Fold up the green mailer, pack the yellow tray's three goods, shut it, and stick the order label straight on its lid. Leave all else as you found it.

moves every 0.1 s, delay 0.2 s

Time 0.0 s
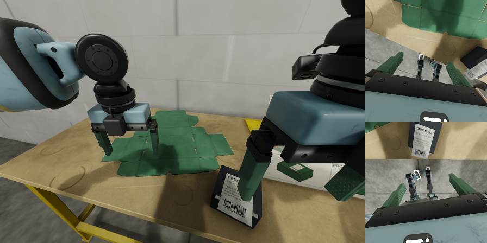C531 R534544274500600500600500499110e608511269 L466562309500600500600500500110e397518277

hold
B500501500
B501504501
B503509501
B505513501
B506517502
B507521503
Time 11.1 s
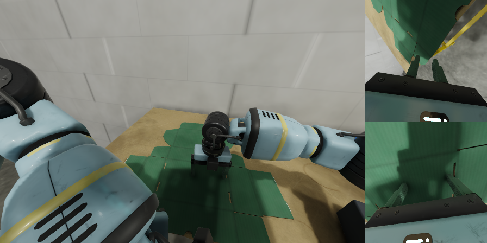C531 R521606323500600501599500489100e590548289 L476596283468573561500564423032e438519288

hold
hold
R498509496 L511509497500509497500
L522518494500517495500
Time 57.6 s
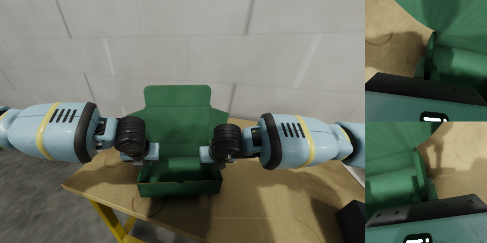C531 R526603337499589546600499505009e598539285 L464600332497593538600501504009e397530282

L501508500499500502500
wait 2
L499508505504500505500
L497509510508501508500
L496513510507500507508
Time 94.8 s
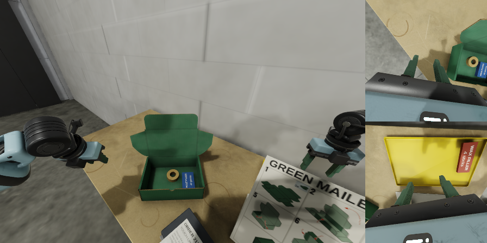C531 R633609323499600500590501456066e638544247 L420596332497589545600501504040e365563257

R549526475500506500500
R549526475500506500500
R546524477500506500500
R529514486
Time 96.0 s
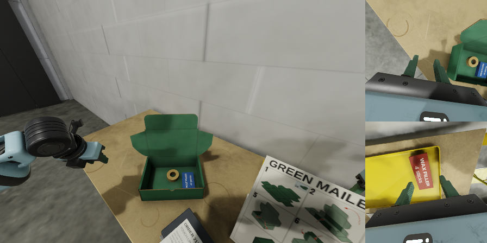C531 R662626309500600500583500445066e642550236 L420596332497589545600501504040e365563257

R496521504
R498521502
R499521500
R500516500
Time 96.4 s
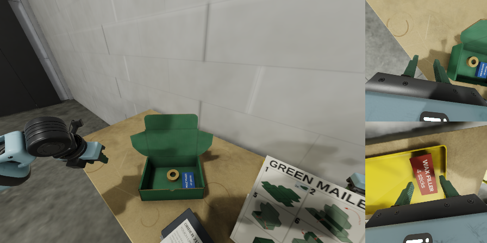C531 R660634310500600500583500445066e641552240 L420596332497589545600501504040e365563257

R501508500500501500500
hold
hold
hold
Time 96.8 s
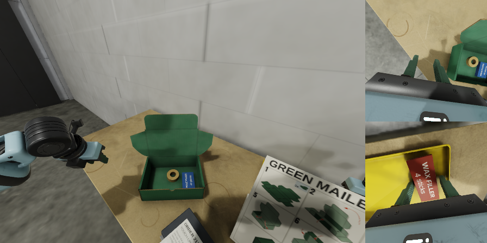C531 R661638310500600500583500444066e641553242 L420596332497589545600501504040e365563257

R500501500500500500497
hold
R499501500500500500497
hold
R500501500500499501497
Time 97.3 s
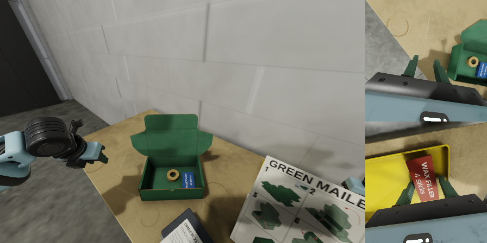C531 R661638310501600500583499444061e641553242 L420596332497589545600501504040e365563257

hold
R500501500500500500497
hold
R500501499500500500497
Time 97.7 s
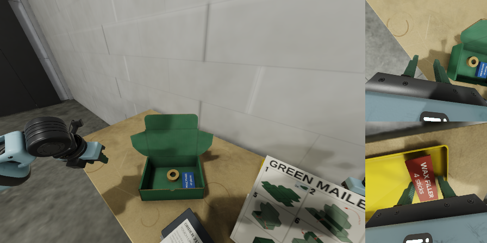C531 R661638310501600500583499444055e641553242 L420596332497589545600501504040e365563257

hold
R500501500500500501497
hold
R500501500500500500497
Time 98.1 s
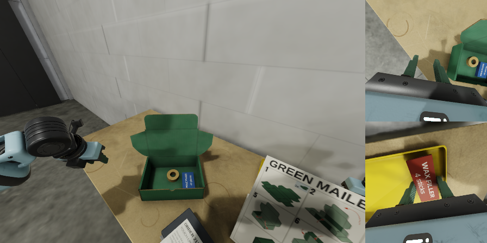C531 R661638310500600500583500444050e641553242 L420596332497589545600501504040e365563257

hold
hold
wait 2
R499501500e501506498
Re501508497
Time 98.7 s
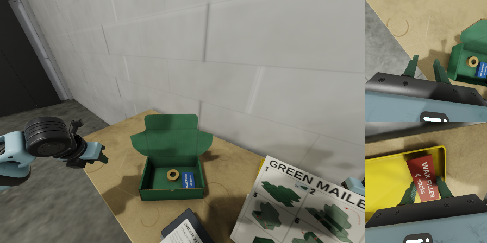C531 R661638310501600500583499444049e641553242 L420596332497589545600501504040e365563257

hold
R500501500e500504497
R500499500e501507497
R500480500
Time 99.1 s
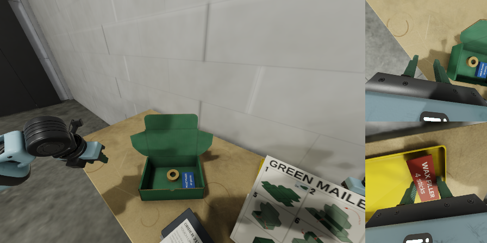C531 R660638310500600499583499444049e641555241 L420596332497589545600501504040e365563257

R498454501
R485446508501498500500
R469455515500496500500
R456466522500495500500
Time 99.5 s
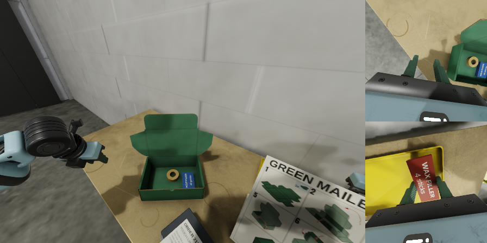C531 R658622311500600500584500445049e642553237 L420596332497589545600501504040e365563257

R451473525500495500500
R449475525500495500500
R449475525500495500500e490490526
R449476525499494500500e486488531
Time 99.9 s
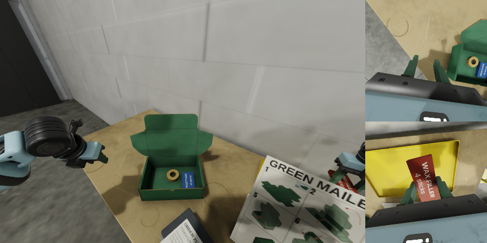C531 R640611320500600500587500451049e640550244 L420596332497589545600501504040e365563257

R449476526499494500500e484489531
R449476526500495501500
R449476525500495501500
R449474525500495500500e476484532
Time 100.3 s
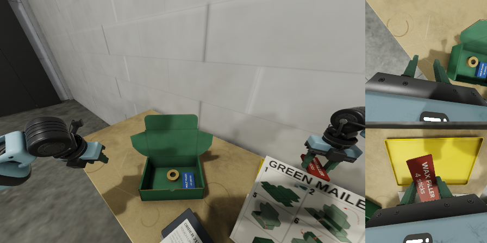C531 R618600331501600500591499458049e633546258 L420596332497589545600501504040e365564257

R449477524500495500500e472483534
R446480519500494500500e473487529
R443486511500494500500e474491525
R440492504500494500500e476493521
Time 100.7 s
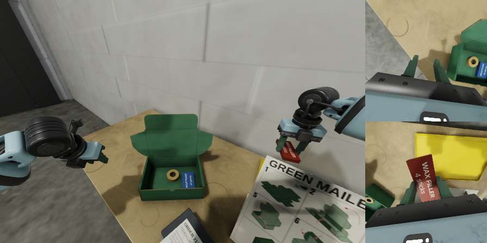C531 R595589342500600500594500465049e621540272 L420596332497589545600501504040e365563257

R439496499501495500500
R438498497500495501500
R439499496500495501500
R439503496500494500500
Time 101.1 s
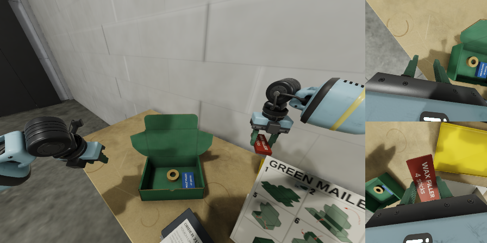C531 R565586343500600500597500474049e610537281 L420596332497589545600501504040e365563257

R439509496500494500500e465498520
R440514496500495500500
R441516496500495501500
R441518495500495501500
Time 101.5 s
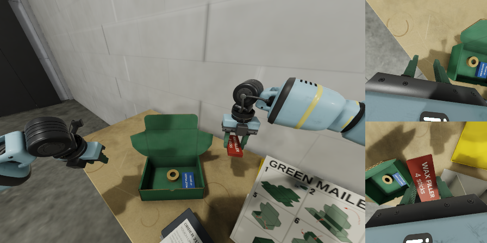C531 R538590342500600500598500482049e595538290 L420597332497589545600501504040e365563257

R441517496500495500500
R441517496500494500500
R441517496501494500500
R441517496501495500500
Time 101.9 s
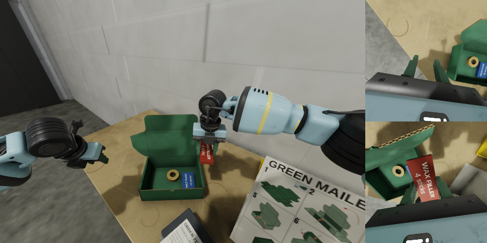C531 R515597340500600499599500489049e576542296 L420597332497589545600501504040e365563257

R441517496500495501500
R441518496500495501500
R442519497501495500500
R452529497501495500500
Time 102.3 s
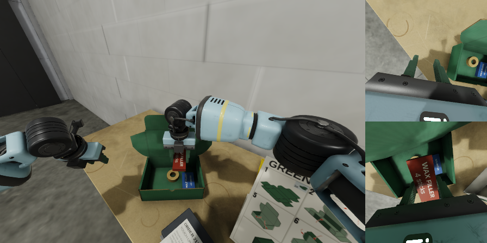C531 R486606338500600499600500498049e552547297 L420597332497589545600501504040e365563257

R467543498
R484555500500498500500
R495558501
R500544501
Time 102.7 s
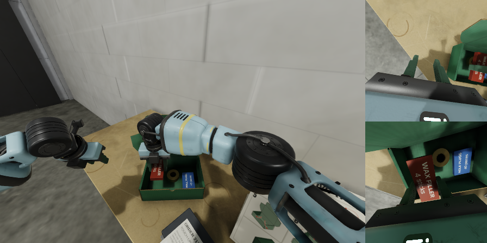C531 R471620337500600500600500503049e533558293 L420597332497589545600501504040e365563257

R501524501
R501512501
R501509500
R500506500
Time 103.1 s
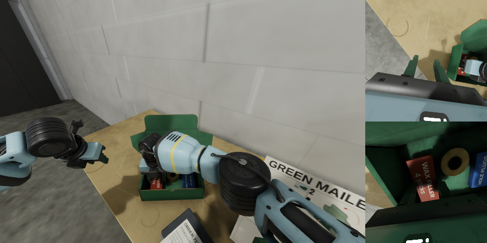C531 R471637337501600500600500504049e530565291 L420597332497589545600501504040e365563257

hold
hold
R500500500500500500512 L506496505497517502500
R500496500 L511493510495535505500
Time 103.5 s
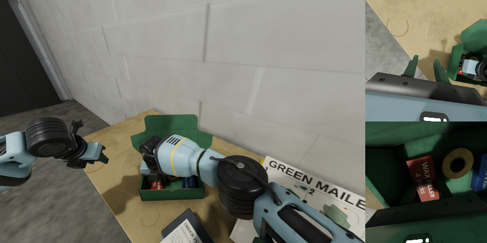C531 R471638337500600500600500504049e529566290 L420597332497589545600501504040e365563257

R500475500 L513491511494541506500
R501452500500501500500 L514491510494541506500
R503441500 L513490510494541506500
R507443499499504501500 L512491510493541506500e516491523
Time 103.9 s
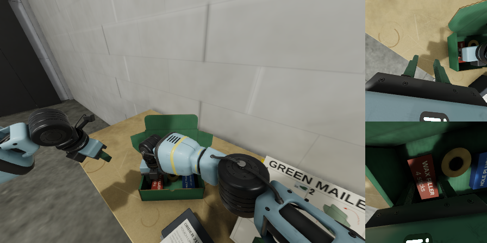C531 R471627337500600500600500503061e532560292 L426593336513593534586506450040e368562263

R524456498498516502500 L511492510493541506500
R544470498496527503500 L511491510494541506500
R555477498495533504500 L512490515494540505500
R556481497494535505500 L510492522495538505500
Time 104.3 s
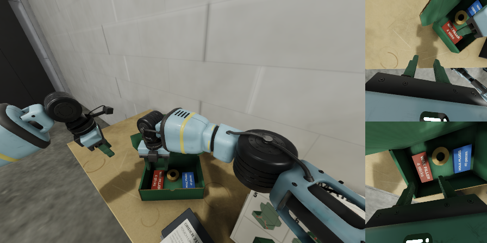C531 R478608336498600499599502487061e548549297 L430589340519597516548505412040e377558273

R553483497495534505500 L505495533497525504500
R550485498495532504500e556492494 L500498542499510502500
R550484502495532504500e552491490 L498500533
R552483507494533504500
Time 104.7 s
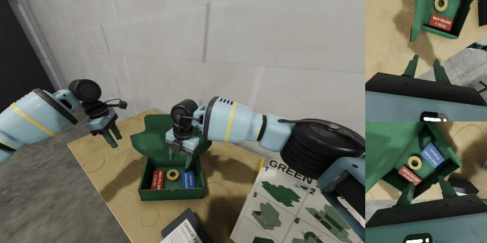C531 R501600335489599495580506440061e575545297 L433586351518598500504500400040e393553286

R552482513494534504500 L498500503
R551483518495533504500
R550484524496532504500 L500500501500500500500
R547484529496531504500
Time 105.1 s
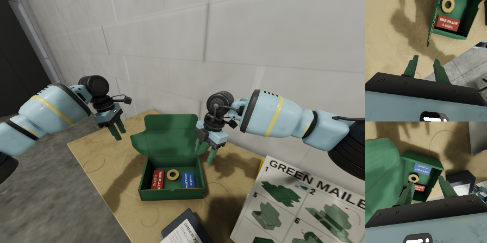C531 R524592340480598495541504409061e595543291 L433586358518598501504500400040e396552288

R532488534497521503500
R513495538498509501500
R500500540 L499501500
R498501528
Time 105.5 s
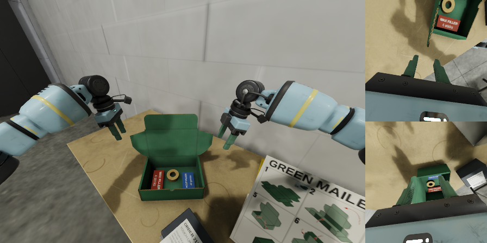C531 R541586353474596499504500400061e595542290 L433586358517598501504500400040e396552288

R499501511
hold
hold
hold
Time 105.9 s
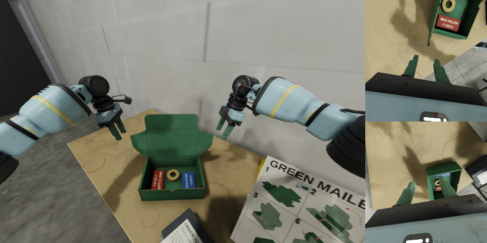C531 R541587362474596498504499400061e588542293 L433586358518598500504500400040e396552288

hold
R499500500
R499500500 L499500500
hold
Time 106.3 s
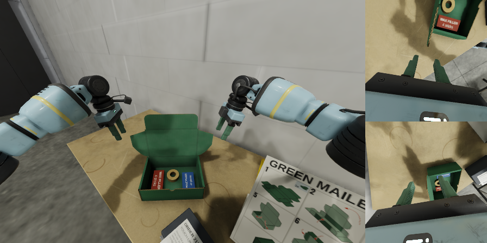C531 R541587362474597498504499400061e587542293 L433586358518598501504500400040e396553288

hold
hold
R487505500500500500475 L509503500500500500496
R475510499 L519506500
R470512499 L523508501
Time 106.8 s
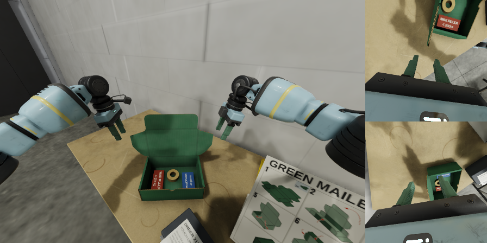C531 R538587362474597499504500400053e586543294 L434587358518598501504500400035e397553288

R473511499 L521508501
R483507499 L522507501
L520507501
L513504500
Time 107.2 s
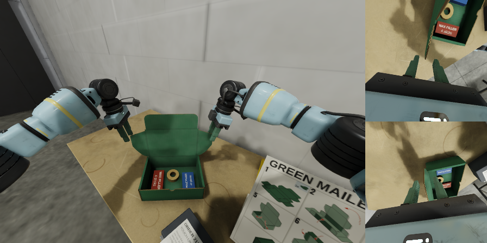C531 R528592361474597498504499400036e580545296 L442590358518598500504500400036e401555290

hold
L500500500
hold
hold
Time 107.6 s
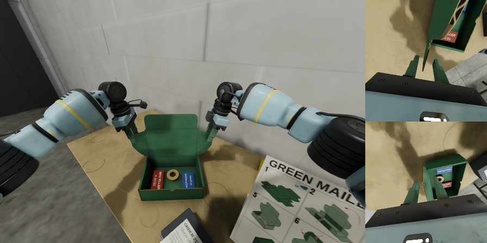C531 R528592362474597499504500400036e580545296 L447591358517598501504500400036e403555291

hold
R501500500
L501500500e499497499
R501500500
L500499500
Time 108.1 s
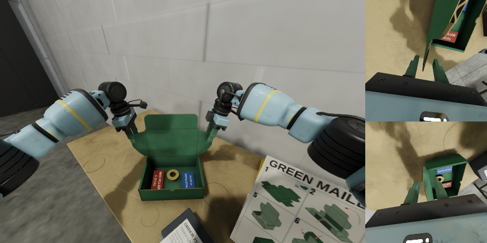C531 R528592362474597499504500400036e580545296 L447591358518598500504500400036e403555291

hold
hold
R500500500500500500464 L500500500500500500464
hold
hold
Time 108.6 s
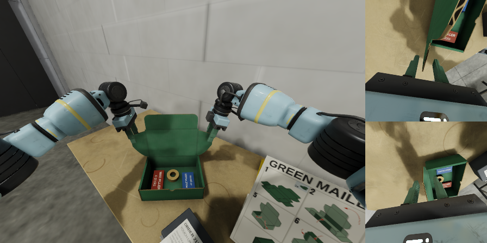C531 R528592362474597499504500400026e580545296 L447591358518598500504500400029e403555291

hold
hold
hold
R499500496500509500500 L501500496500491500500
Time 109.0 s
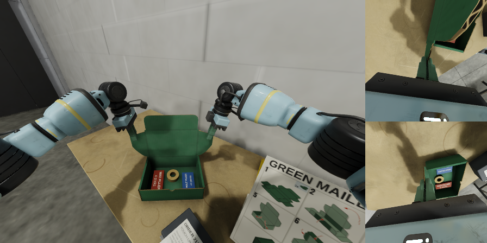C531 R528592362474597499504500400002e580545296 L447591358518598501504500400002e403555291

R498500489500525500500e524494493 L502500490500475500500
R496500484500536500500e529491490 L505500486500464500500
R494500483500541500500e522488491 L508500484500459500500
R491500485499542500500e511487494 L510500485499458500500
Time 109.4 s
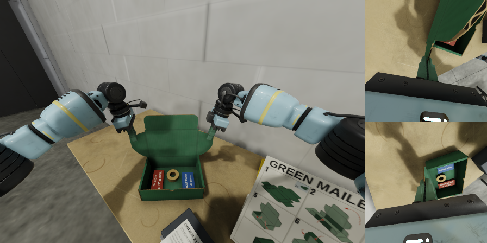C531 R528591359475597506479500402002e589542293 L447591355517598505528501404002e398557288

R489500486499542500500e502489498 L512500487499458500500
R487501487499541500500e495491501 L514501489499458500500
R485501490499542500500e487488503 L516500491499458500500
R483500492499543500500 L518500493499457499500
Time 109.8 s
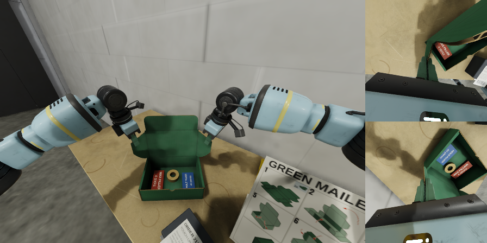C531 R524592353482596520426500433002e592538291 L451592350510598514579501439002e395558287

R482501495499544500500 L519500496499456499500
R484502495502539500500 L518502496502461499500
R492508489511522501500 L511507489512478499500e494505497
R499514482520505501500 L504513481521495500500
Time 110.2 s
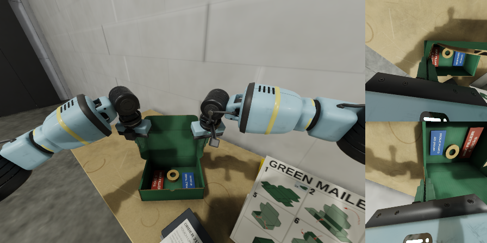C531 R516592349499596528400500498002e582533293 L459592347499598519600500506002e402559290

R502518478523499500500 L501516478524502501500
R502519479523499500500 L501518480524502501500
R501522482524499500500 L500521482525501501500
R501523484524500501500e496517505 L500522483525500501500e490513489
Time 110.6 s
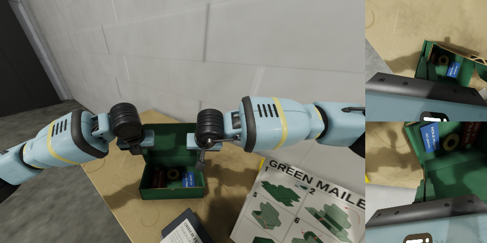C531 R516597342500583556400498502002e589533291 L460596339497588548600499509002e391565284

R501524486523500501500e490523508 L500524486524500501500e491524486
R500523488522500501500e486528509 L500523489523500501500e495531486
R499520491517500501500e484525507 L500519492519500501500e499524489
R497517493513500501500e466497508 L500515495515500501500
